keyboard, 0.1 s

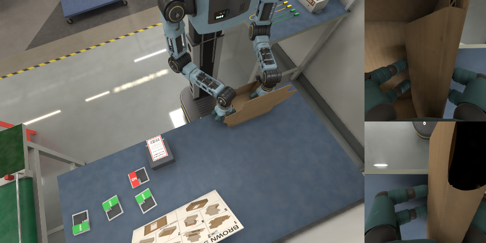R 151 1013 462, 1 100 0, 92 -1 39, 3, tips 19 -1 106, 19 19 107, -19 18 106, -19 -2 106. L 377 1001 553, 7 100 1, 93 -7 36, 37, tips 19 18 110, 19 -35 118, -19 -32 116, -19 19 110. Base. Camera 1811, -6 92 40, 100 7 0

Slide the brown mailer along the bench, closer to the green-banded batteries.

R> x3 L> r1 k1 j2 ring 0 -2 0
